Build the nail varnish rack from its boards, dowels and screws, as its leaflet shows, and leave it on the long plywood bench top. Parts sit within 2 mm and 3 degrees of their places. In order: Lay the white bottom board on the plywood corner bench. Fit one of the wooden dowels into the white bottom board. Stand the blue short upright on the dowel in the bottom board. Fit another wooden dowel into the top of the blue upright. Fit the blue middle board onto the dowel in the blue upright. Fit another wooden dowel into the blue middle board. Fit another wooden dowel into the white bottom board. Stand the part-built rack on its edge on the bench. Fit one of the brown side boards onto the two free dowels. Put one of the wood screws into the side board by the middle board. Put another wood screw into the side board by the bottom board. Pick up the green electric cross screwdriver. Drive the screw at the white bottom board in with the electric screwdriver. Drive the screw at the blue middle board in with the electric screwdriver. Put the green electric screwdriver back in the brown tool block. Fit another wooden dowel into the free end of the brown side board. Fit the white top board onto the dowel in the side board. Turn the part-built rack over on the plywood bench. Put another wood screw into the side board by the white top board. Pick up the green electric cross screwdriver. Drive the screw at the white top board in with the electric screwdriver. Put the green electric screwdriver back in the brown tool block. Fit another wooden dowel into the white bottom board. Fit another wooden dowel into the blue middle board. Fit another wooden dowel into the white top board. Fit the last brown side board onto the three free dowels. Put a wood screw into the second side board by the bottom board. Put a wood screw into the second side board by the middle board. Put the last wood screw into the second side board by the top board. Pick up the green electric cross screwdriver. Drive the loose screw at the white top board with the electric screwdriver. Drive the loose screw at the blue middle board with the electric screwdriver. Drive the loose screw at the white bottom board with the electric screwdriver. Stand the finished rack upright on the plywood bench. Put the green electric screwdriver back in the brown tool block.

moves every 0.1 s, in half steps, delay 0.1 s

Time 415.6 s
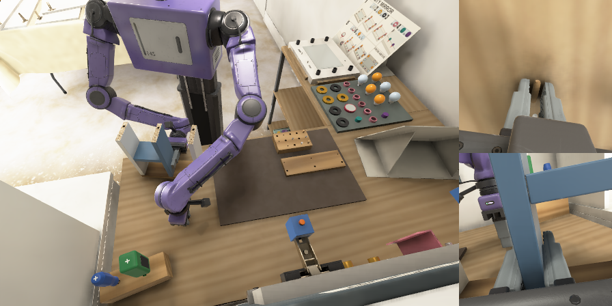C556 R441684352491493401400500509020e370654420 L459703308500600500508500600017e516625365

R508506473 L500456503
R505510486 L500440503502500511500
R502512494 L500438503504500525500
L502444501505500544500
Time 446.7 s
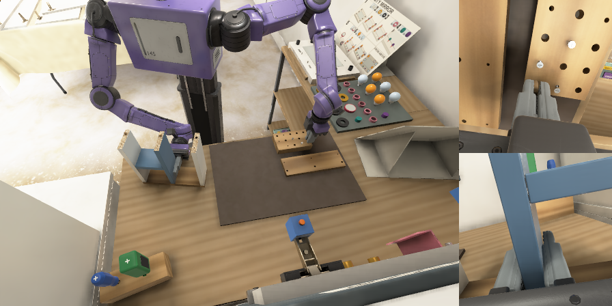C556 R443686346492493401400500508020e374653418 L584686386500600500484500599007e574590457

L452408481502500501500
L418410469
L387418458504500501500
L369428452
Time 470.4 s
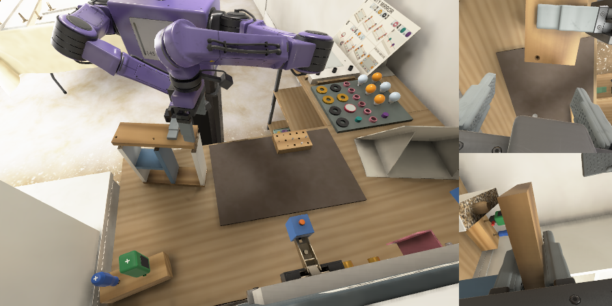C556 R458634345493500400499400500020e398579392 L477616345500600496517504598094e553584377

hold
hold
R500500500
hold
R500502500 L496500502500500500460
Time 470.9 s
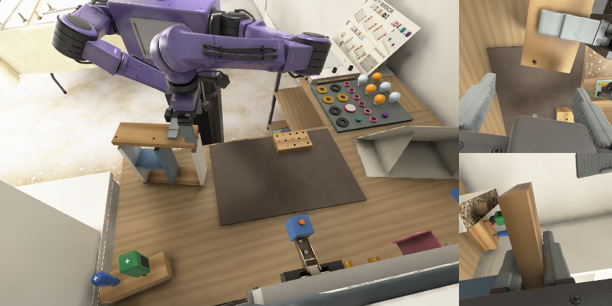C556 R458634345493500400499400500020e398579392 L476617346501600500508500600094e551584376

R502510501500500503500e500514497 L479500504500500500460
R502520504500498503500e496524495 L458500506500500500460
R500526503e499528494 L437502508500500500460
R499524502e495528494 L420504510500500500460
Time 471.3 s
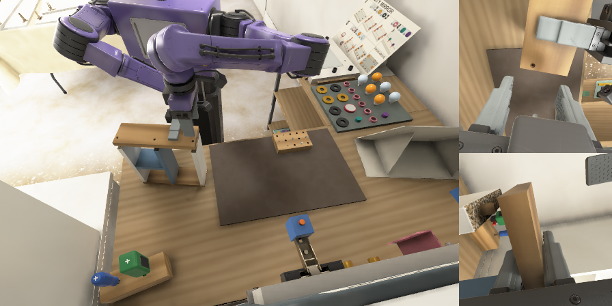C556 R458635345493500400500400500020e398581392 L473617346501600500508500600044e549584374

R498516499 L399510515500500500485
R500508500 L381516519
R500506500 L366520525
L360522527
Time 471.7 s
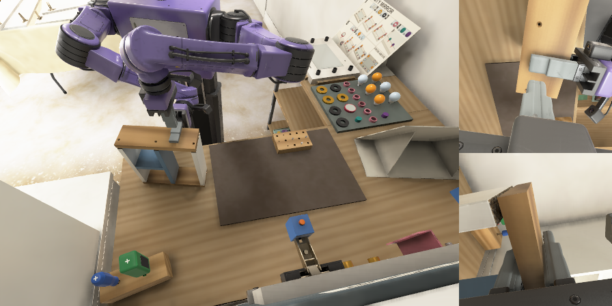C556 R458638345493500400501400500020e397585391 L458619348501600500508500600000e537583367

L359524535
L367526538
L392538534
L421550526
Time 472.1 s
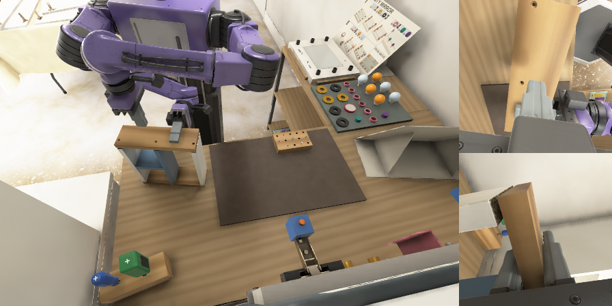C556 R458638345493500400501400500020e397585391 L434622354501600500508500600000e516584361

L455558514
L481554506
L496538499499502502500
hold
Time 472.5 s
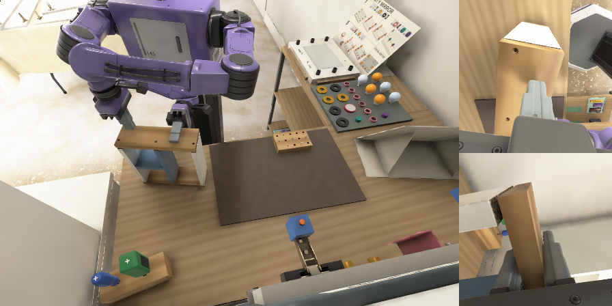C556 R458638345493500400501400500020e397585391 L424631357501600500508500600000e507589359

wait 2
L500500500
hold
R500508500 L500506500
R500514500e500518497 L501514498
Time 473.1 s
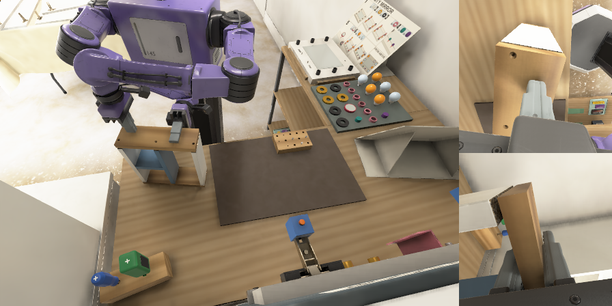C556 R458638345493500400501400500020e397585391 L424633357501600500509500600000e507590359

R500520500e495524496 L501522498502498501500e502522497
R500522500e494528495 L501524496
R500526500e495526496 L501526496
R500528500e495528496 L501524496
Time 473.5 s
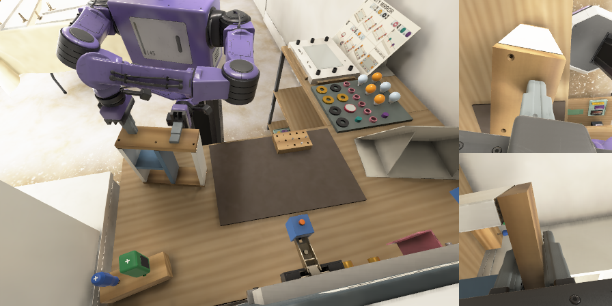C556 R458639345493500400501400500020e396587391 L424636357500600500508500600000e507593359

R500528500e500528497 L502524494
hold
hold
hold
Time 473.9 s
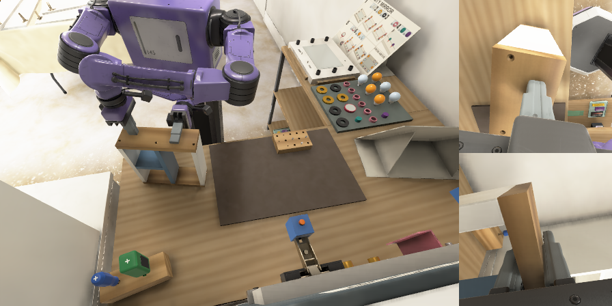C556 R458639345493500400500400500020e395590390 L424637358500600499508501600000e507593359

R498514499 L502512494
R500502500 L502500494
R498500499 L502478494502500501500
R500500500500500500530 L505452494
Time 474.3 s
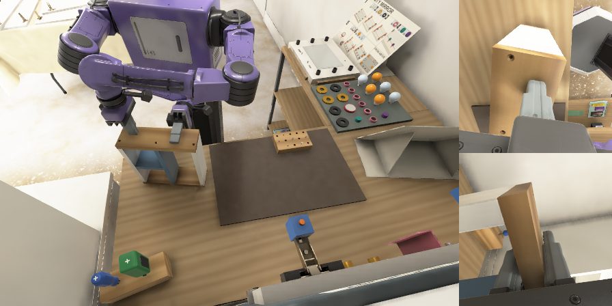C556 R458639345493500400500400500020e395590390 L424637357500600500508500600000e507593359

L518428499
L538420499500500500500
L577434497501498498500
R500500503 L611454495504496498500
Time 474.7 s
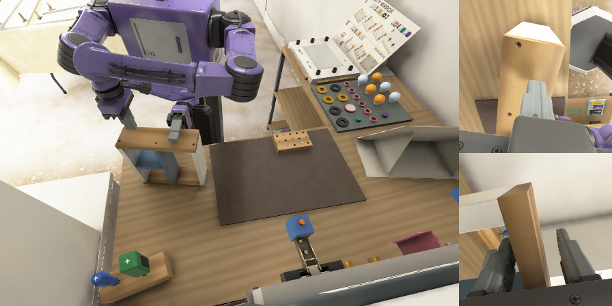C556 R458639345493500400500400500050e395589390 L427628357499600500508500600000e510588359

R503500520 L640478493504494498500
R506500542 L656494495506494499500
R507500570 L664512498506494499500
R508500583 L665524503506494499500
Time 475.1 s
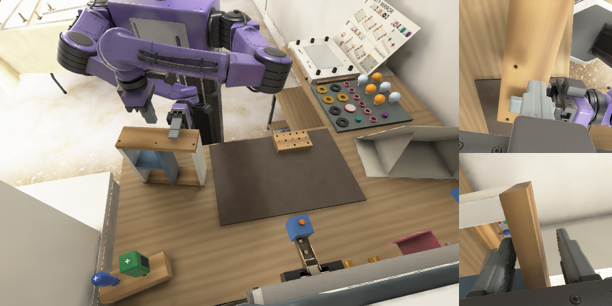C556 R458639348493500400500400500050e396588391 L447622355499600502505498600000e529586363

R504500565 L662534507506494499500
L653538509506494499500
L608532506
L558520503
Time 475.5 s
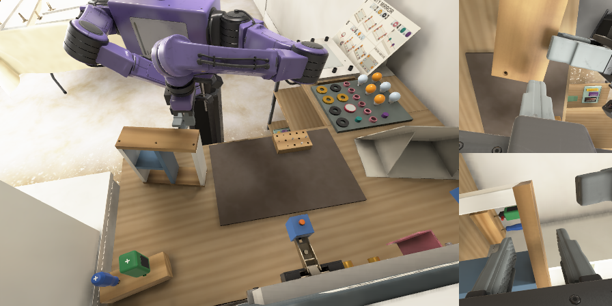C556 R459639359493500400500400500050e404583393 L474626356498600505502495600000e554590377

hold
L500502500
hold
hold
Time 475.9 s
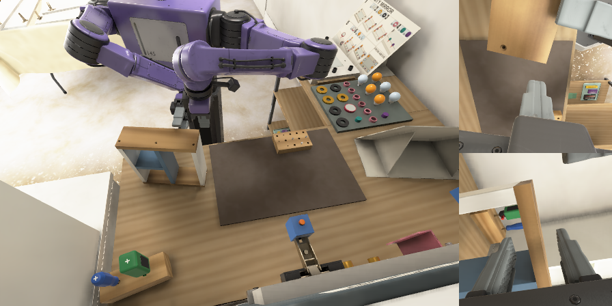C556 R459639359493500400500400500050e404583393 L482629357499600506501494600000e559591382

R502500504500490500500 L521512506500498500500
R501502506500482500500 L543522510
R500502507500474500500 L565534516502496501500
R500500510500470500500 L582542521502494501500
